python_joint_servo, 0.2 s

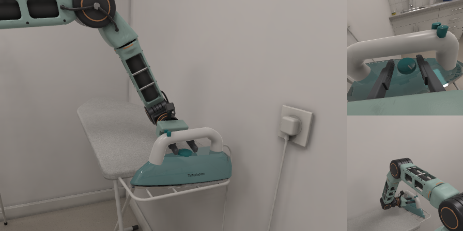R joints 43 73 5 77 -81 84 -30, 346 -551 946, -70 -66 -25, -69 73 0, 48. Torso joints 257. Camera -284 -718 1210, 92 31 -25, 33 -94 6
arm.servo_j([0.749, 1.266, 0.085, 1.348, -1.406, 1.464, -0.524])
arm.gripper.move(0.048)
torso.move(0.257)

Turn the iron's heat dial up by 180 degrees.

arm.servo_j([0.731, 1.188, 0.051, 1.560, -1.608, 1.318, -0.412])
